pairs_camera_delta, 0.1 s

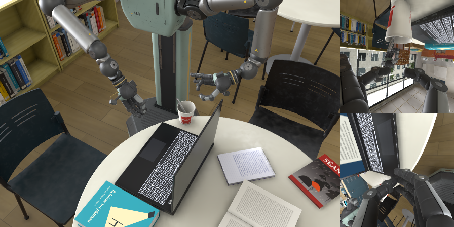R -124 -9 1263, 54 77 34, -66 14 73, 0, tips 0 -8 144, 23 2 146, 0 6 148, -23 2 146. L 120 -88 1251, -91 40 13, 21 70 -68, 25, tips 0 22 129, 23 -102 129, 0 -21 130, -23 -101 131. Camera 1014, -2 -69 -72

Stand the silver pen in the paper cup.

R: position x=+0 y=+0 z=+0 thumb thumb_x=+0 thumb_y=+2 thumb_z=-1 index index_x=+0 index_y=+0 index_z=+0 middle middle_x=+0 middle_y=-3 middle_z=-1 ring ring_x=+0 ring_y=+0 ring_z=-1 | L: position x=+4 y=-2 z=-2 rotation rx=+0.0 ry=-0.2 rz=+0.2 grip=-1 thumb thumb_x=+0 thumb_y=+1 thumb_z=-1 index index_x=+0 index_y=+0 index_z=+0 middle middle_x=+0 middle_y=+0 middle_z=+0 ring ring_x=+0 ring_y=-2 ring_z=-2
